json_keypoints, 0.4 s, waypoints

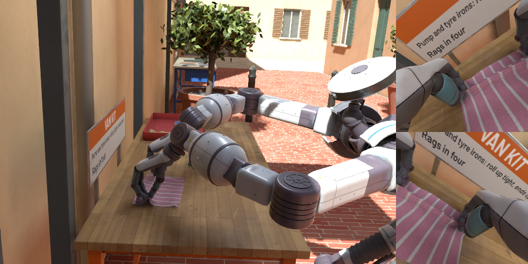R 897 -89 885, 5 0 -100, 100 -2 5, 0, tips 21 50 152, 30 69 154, 6 65 152. L 909 136 886, 5 0 -100, -100 3 -5, 0, tips 22 -49 152, 30 -69 154, 6 -69 153. Base. Camera 749 1429 1459, 0 -97 -26, -100 -1 4
{"right": {"points": [890.3, -88.9, 1005.1, 886.5, -89.2, 884.8, 906.5, -89.7, 885.8], "thumb": [21.3, 50.0, 151.9], "index": [29.7, 68.8, 154.2], "middle": [5.8, 65.1, 152.5]}, "left": {"points": [903.0, 135.1, 1006.1, 899.0, 135.9, 885.7, 918.9, 135.4, 886.7], "thumb": [22.4, -49.4, 151.5], "index": [29.8, -69.2, 153.8], "middle": [6.1, -69.1, 153.1]}, "base": [0.0, 0.0, 0.000]}

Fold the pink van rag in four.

{"right": {"points": [886.7, -89.0, 1026.4, 884.4, -88.6, 906.0, 904.3, -88.9, 907.3], "thumb": [23.7, 63.9, 146.9], "index": [29.2, 57.7, 150.2], "middle": [5.9, 65.2, 152.1]}, "left": {"points": [896.6, 134.4, 1027.7, 894.5, 135.8, 907.4, 914.4, 135.4, 908.6], "thumb": [23.5, -60.7, 147.1], "index": [29.4, -60.3, 150.6], "middle": [6.3, -66.3, 151.9]}, "base": [0.1, -0.2, 0.000]}
